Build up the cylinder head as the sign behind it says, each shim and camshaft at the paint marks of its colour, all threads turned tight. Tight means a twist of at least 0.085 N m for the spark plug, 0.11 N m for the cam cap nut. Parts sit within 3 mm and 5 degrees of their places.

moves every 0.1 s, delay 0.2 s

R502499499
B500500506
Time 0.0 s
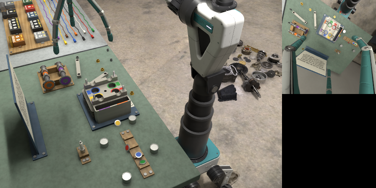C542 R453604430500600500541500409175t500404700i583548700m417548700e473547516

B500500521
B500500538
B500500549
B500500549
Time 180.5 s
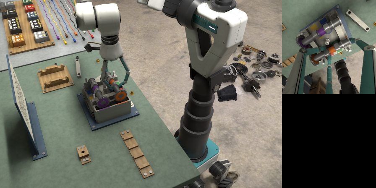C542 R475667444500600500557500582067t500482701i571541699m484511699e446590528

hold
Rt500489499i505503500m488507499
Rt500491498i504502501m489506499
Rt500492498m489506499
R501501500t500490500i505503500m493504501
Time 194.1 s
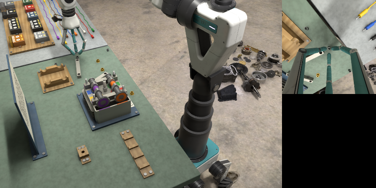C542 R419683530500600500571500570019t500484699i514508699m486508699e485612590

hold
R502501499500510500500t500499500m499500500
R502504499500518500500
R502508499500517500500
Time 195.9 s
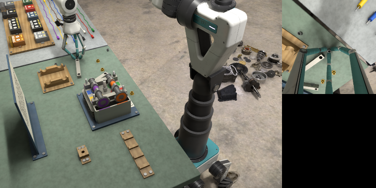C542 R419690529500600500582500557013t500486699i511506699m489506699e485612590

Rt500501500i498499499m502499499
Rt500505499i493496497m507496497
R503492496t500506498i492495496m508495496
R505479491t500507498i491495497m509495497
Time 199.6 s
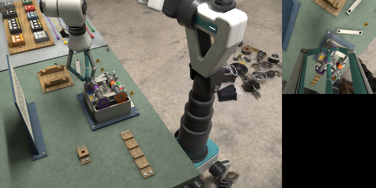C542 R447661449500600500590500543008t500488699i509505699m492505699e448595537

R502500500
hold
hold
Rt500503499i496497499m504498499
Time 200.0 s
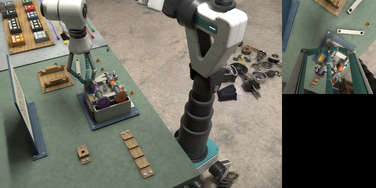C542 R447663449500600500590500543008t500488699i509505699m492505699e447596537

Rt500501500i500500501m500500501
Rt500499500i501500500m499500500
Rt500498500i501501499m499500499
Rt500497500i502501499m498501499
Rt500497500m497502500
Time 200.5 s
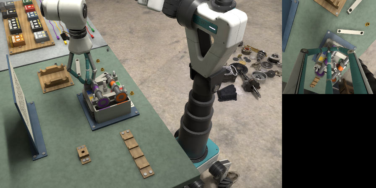C542 R447663449500600500590500543010t500488699i510506701m491506700e447596537

Ri504502500m496503500
Rm497502500
Rm498501500
hold
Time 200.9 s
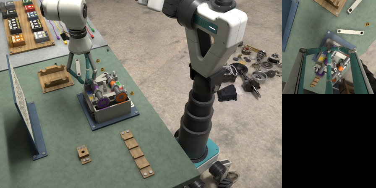C542 R447663449500600500590500543016t500484699i512507700m488507699e447596537

R501492500m498501500
R501478500m499501500
R496466507
R487459518500498500500
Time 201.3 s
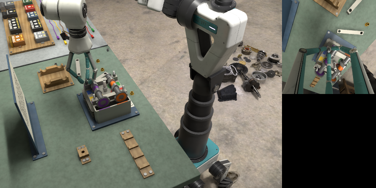C542 R447662449500600500590500543020t500484699i514508699m486508699e447596537

R477467531500495500500
R469483541500492500500e513502536
R464501547500490500500e515509541
R462513549501489500500e515513539
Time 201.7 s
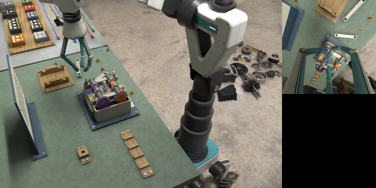C542 R442651456500600499589500546020t500484699i514508699m486509699e449593541

R462519549501489500500e515516536
R462521548501489501500e516516535
R463522548500489501500e516516532
R463522548500488501500e516514529
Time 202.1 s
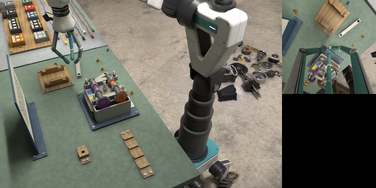C542 R428655472501600500582499557020t500484699i514508699m486509699e454597554

R463522549500488501500
R462522548501489501500
R463522548501489501500
R463523548501489501500
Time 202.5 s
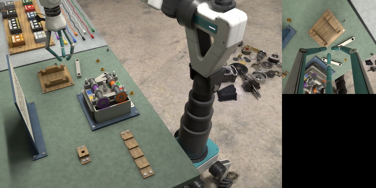C542 R415663489500600499574500568020t500484699i514508699m486509699e460601564

R465525547500489500500
R466529544500489501500
R472532537500490501500
R480533526500493501500
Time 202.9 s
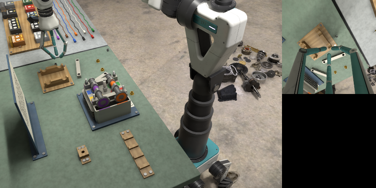C542 R402672505501600500565500576020t500484699i514508699m486509699e463605569

R489527516
hold
R500505502
R501500500
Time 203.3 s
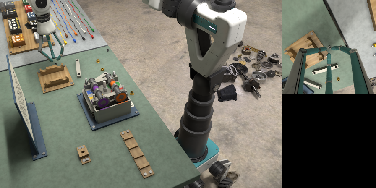C542 R395683514501600500558500581020t500484699i514508699m486509699e464608571

hold
hold
R502501499t500499500i500501500
R502504499
R502509499
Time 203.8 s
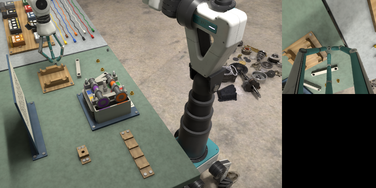C542 R395683514500600500558500581020t500484699i514508699m486509699e464608571

R502512499
R502514500
R502513500
hold
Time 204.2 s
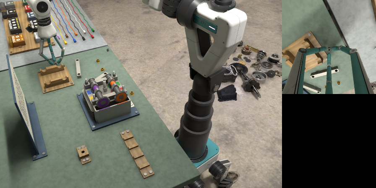C542 R395687514500600500558500581021t500483699i514509699m486509699e464609571

R502503500
hold
hold
Rt500503500i498498500m502499500
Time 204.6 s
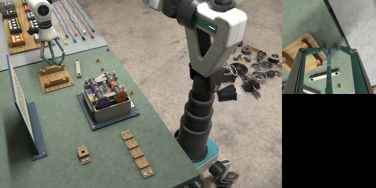C542 R395690514500600500558500581021t500483699i514509699m486509699e464609571

Rt500505500i496497500m504498500
Rt500505500m504498500
Rt500505500i496498500m504498500
Rt500505500i496498500m504497500
Rt500505500i496498500
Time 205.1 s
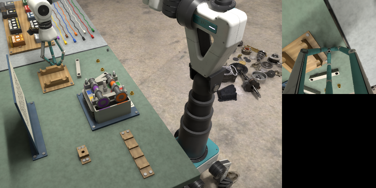C542 R395690514500600500558500581012t500488699i511506699m489507699e464609571

Rt500503499i496498499m503498499
Rt500506497i491495496m509495496
R501497499
R502486498
R504472495e499493499
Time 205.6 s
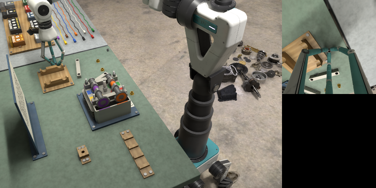C542 R395690514500600500558500581008t500490699i509505700m491506699e464609571

R511458488e499490499
R518452478e497487497
R525454467501501500500e495488493
R531460458501502500500e493491489
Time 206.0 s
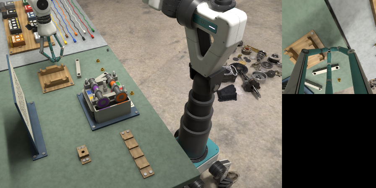C542 R396683513500600500558500581008t500491699i509505700m491506699e464608571

R535469453501503499500e490493486
R538475450500503499500e489493484
R538480448500503500500
R539482447500503500500
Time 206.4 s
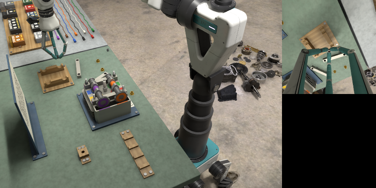C542 R406668498500600500560500580008t500491699i509505700m491506699e462604568

R539482447500503500500
R540482447500503499500
R539483448499503499500e486489470
R539483447499503500500
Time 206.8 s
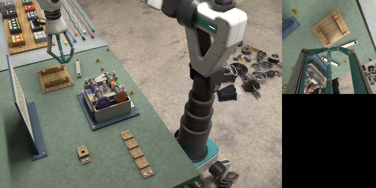C542 R419662480499600501563500578008t500491699i509505700m491506699e457601561

R539482447499503500500
R540482447500503500500
R540482447
R539483448500503500500e488487456
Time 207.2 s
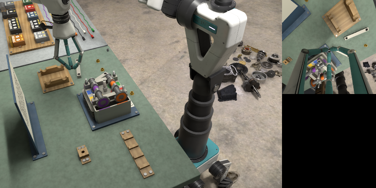C542 R432657462500600500566500575008t500491699i509505700m491506699e452597549

R539484448e490486454
R539485448499503499500e493484453
R540489447499503499500e494488451
R537495450e496491452
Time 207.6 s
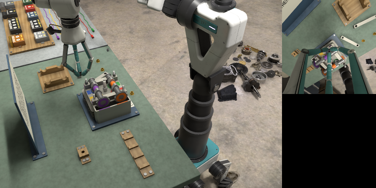C542 R444651444499600501568500573008t500491699i509505700m491506699e447592533

R530507461500502500500
R521517474
R511516487
R505509495
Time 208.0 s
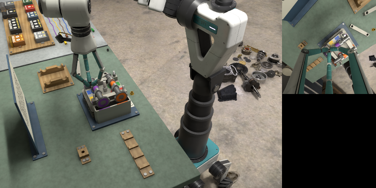C542 R456651428500600501570500571008t500491699i509505700m491506699e445588516

R503502499499500500500
hold
hold
hold
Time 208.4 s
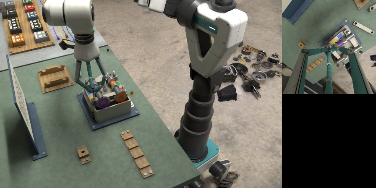C542 R457655426500600500570500571008t500491699i509505700m491506699e445589513

R501501499
R500503499i491496496m509496496
R500508500
R501512500
R502514500
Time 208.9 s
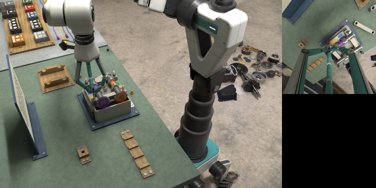C542 R457656426500600500570500571008t500491699i509505699m491506699e445589513

R502515500
R501514500
R501511500
R501507500
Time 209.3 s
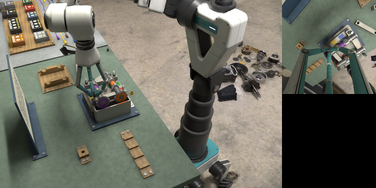C542 R457661426500600500570500571008t500491699i509505699m491506699e444592513

hold
hold
hold
hold
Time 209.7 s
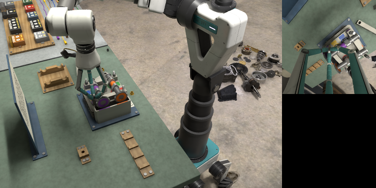C542 R457663426500600500570500571008t500491699i509505699m491506699e444593514

Rt500502499i495498498m504498498
Rt500499500i500500501m500500501
Ri501500500m499500500
Rt500499500i502501500m499501500
Rt500498500i502501499m498501499
Rt500497500i502502500
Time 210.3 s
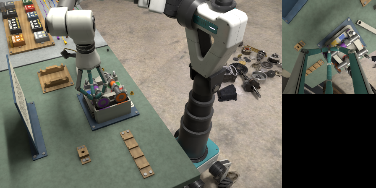C542 R457663426500600500570500571010t500489699i510506700m490507700e444593514

Rt500496500i502501500m498501500
Ri502501500
R502491500t500498500m498500500
R502478502
